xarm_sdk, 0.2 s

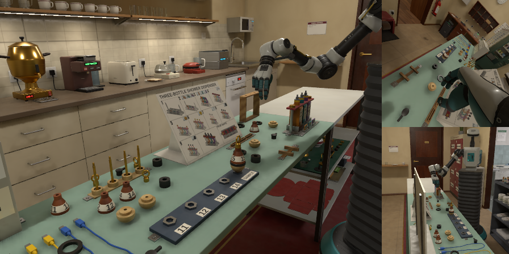R 497 -322 215, 3 3 -100, 76 64 4, 29, tips 15 25 125, 24 69 125, 6 69 126, -10 40 66, -22 39 60. Base. Camera 1255 708 459, -35 -89 -29, -93 37 -3
arm.set_servo_cartesian([496.6, -322.4, 214.7, 177.5, 0.0, 130.2])
arm.set_gripper_position(255)
arm.move_thumb(15.2, 25.0, 124.7)
arm.move_index(23.7, 68.7, 125.4)
arm.move_middle(6.2, 68.9, 125.8)
arm.move_ring(-10.0, 39.9, 65.8)
arm.move_little(-21.6, 38.8, 59.5)
base.move(0.0, 0.0, 0.0)

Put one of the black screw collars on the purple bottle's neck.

arm.set_servo_cartesian([495.3, -323.2, 215.3, 177.4, 0.0, 130.2])
arm.move_thumb(15.3, 24.3, 124.7)
arm.move_index(23.6, 68.6, 125.5)
arm.move_ring(-10.0, 40.0, 65.9)
arm.move_little(-20.9, 38.7, 59.2)
base.move(44.7, 25.2, 0.0)
